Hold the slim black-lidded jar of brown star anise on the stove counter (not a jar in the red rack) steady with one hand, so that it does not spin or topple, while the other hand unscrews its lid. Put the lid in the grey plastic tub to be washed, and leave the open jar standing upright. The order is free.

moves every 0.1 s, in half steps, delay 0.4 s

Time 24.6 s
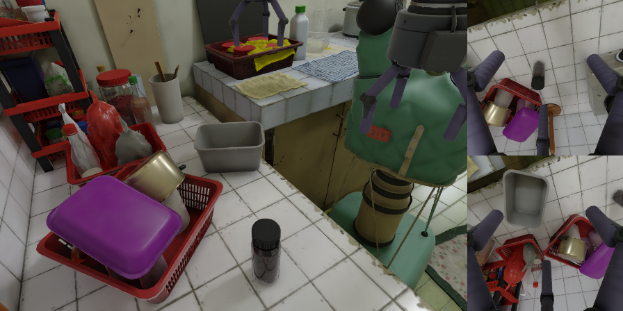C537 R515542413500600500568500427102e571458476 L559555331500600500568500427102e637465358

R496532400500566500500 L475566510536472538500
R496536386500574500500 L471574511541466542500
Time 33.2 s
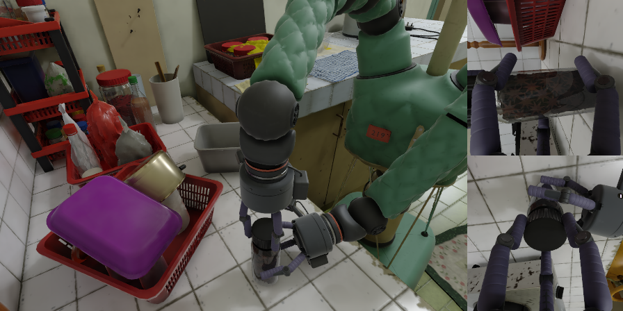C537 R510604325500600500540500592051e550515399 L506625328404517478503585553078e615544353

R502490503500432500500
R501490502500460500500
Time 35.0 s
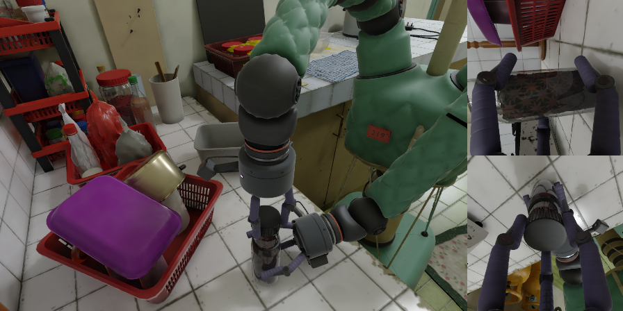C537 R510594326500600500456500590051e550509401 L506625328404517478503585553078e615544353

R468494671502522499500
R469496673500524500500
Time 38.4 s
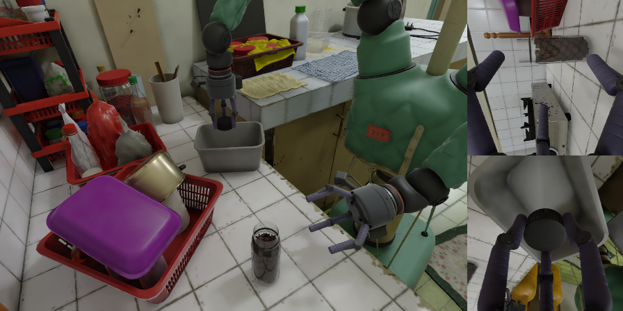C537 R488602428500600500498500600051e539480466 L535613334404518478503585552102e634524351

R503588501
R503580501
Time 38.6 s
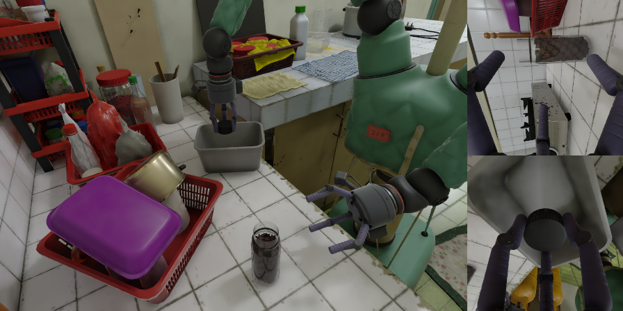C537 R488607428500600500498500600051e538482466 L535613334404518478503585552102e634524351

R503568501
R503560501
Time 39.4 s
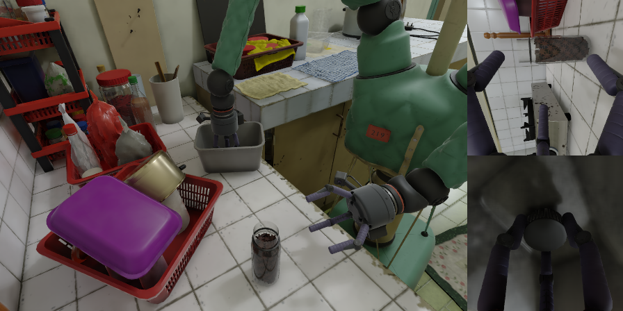C537 R488632428500600500498500600051e528500461 L535613334404518478504585552102e634524351

hold
R502500499500500500517
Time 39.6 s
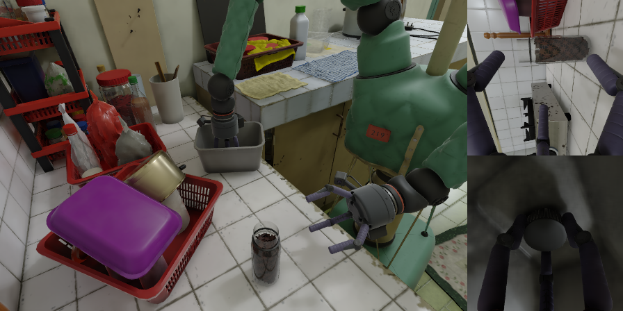C537 R488635428500600500498500600051e527502461 L535613334404518478504585552102e634524351

hold
hold
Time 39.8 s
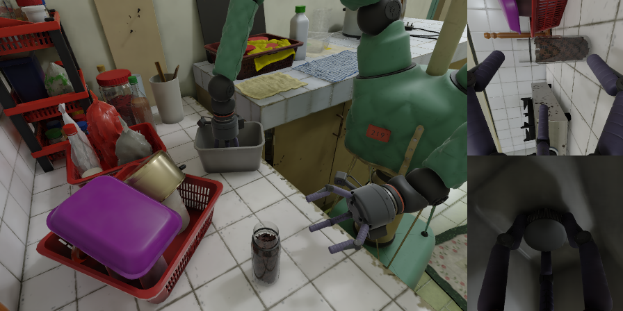C537 R488635428500600500498500600051e527503461 L535613334404518478503585552102e634524351

hold
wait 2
R503492501
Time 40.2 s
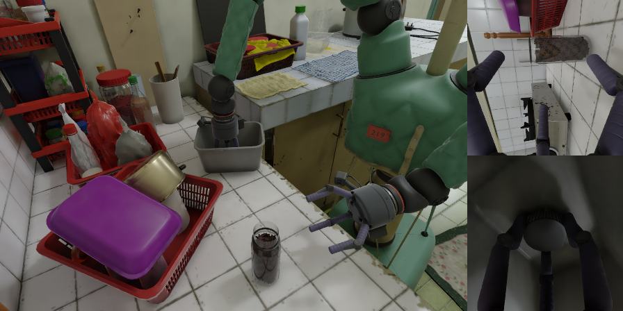C537 R488635428500600500498500600051e527503461 L535613334404517478503585552102e634524351

R503482501
R503468501
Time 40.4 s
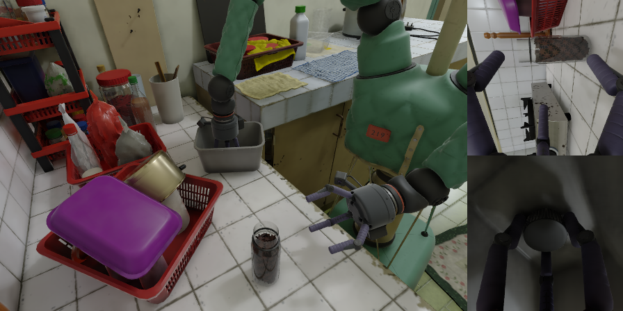C537 R488636428500600500498500600061e526503461 L535613334404518478503585552102e634524351

R503442501
R503416501
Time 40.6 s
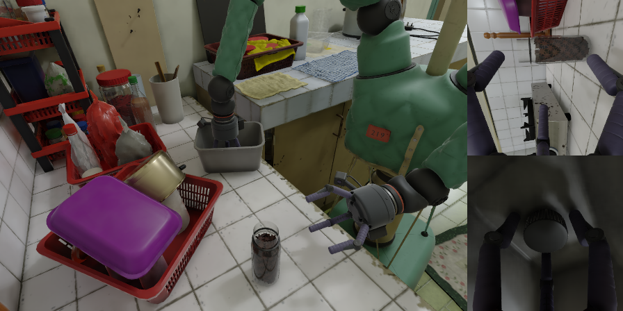C537 R488636428500600500498500600068e526503461 L535613334404518478504585552102e634524351

R500388500
R502370499
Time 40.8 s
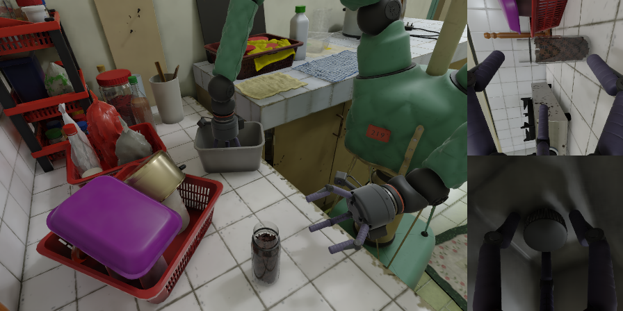C537 R488635428500600500498500600068e527503461 L535613334404518478503585552102e634524351

R503360501
R503358501
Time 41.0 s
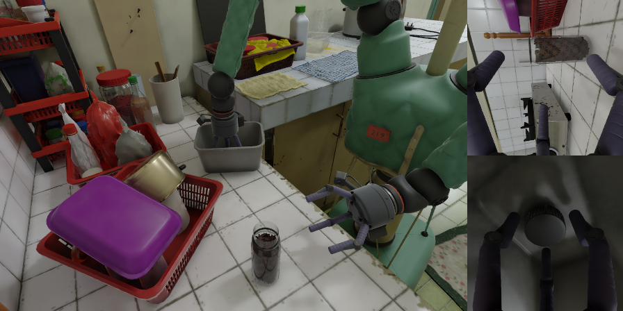C537 R488632428500600500498500600068e528500461 L535613334404518478503585552102e634524351

R503366501
R503382501502500499534
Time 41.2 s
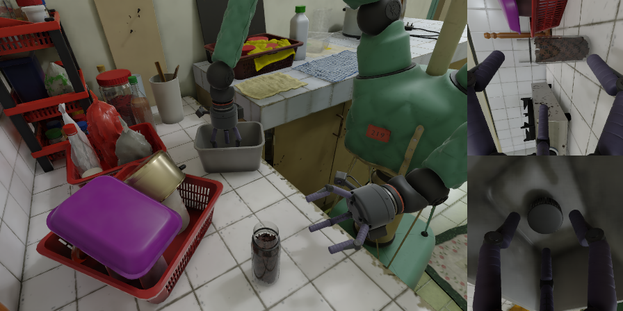C537 R488624428500600500498500600068e531494463 L535613334404517478503585552102e634524351

R503410501
R503436501
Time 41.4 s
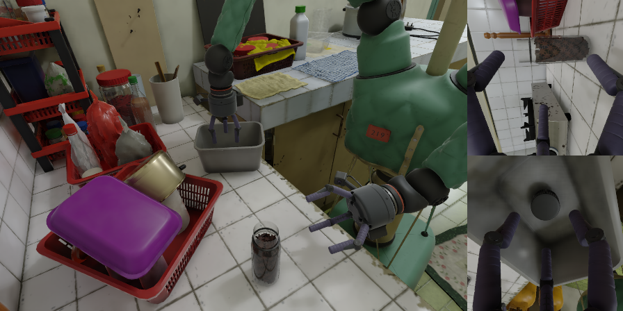C537 R488612428499600500498500600068e535486465 L535613334404517478503585552102e634524351

R502462499
hold
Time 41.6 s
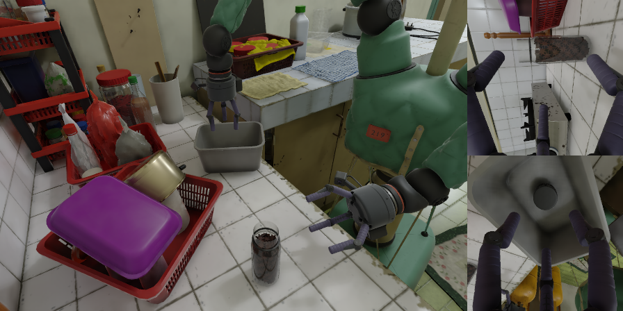C537 R488598428499600500498500600068e542477467 L535613334404517478503585552102e634524351

hold
hold
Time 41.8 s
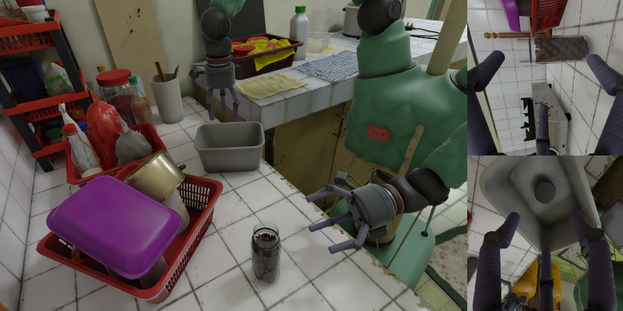C537 R488593428499600500498500600068e543476468 L535613334404517478503585552102e634524351

hold
hold
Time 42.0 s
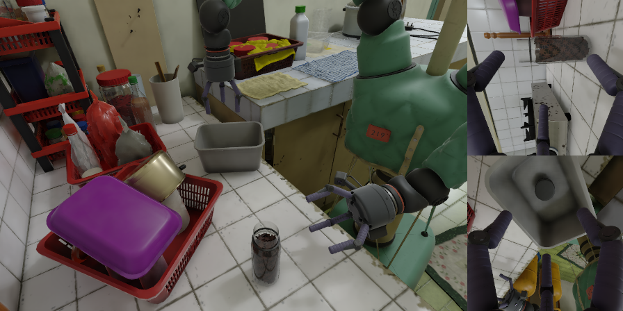C537 R488589428500600501498499600094e545474468 L535613334404517478503585552102e634524351

hold
hold
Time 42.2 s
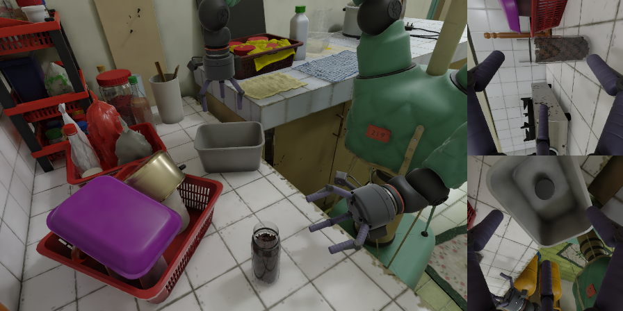C537 R488588428500600501498499600102e545474468 L535613334404518478503585552102e634524351

hold
hold
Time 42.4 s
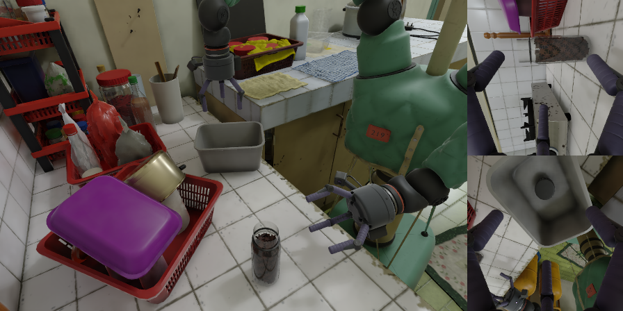C537 R488588428500600501498499600102e545474468 L535613334404518478503585552102e634524351

hold
hold
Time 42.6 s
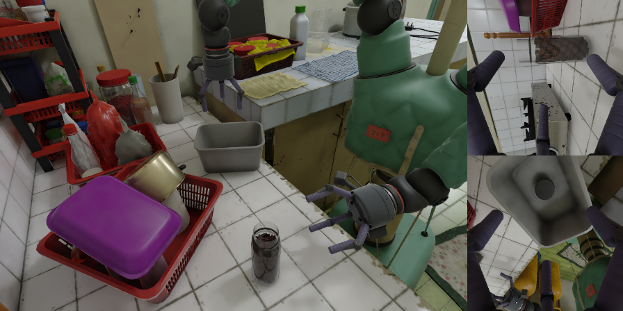C537 R488588428500600501498499600102e545474468 L535613334404518478503585552102e634524351

hold
hold
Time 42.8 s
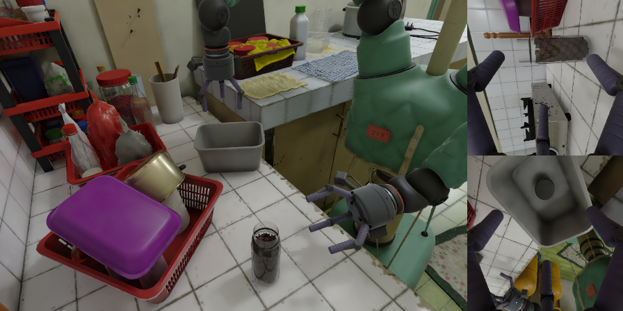C537 R488588428500600501498499600102e545474468 L535613334404518478503585552102e634524351

done
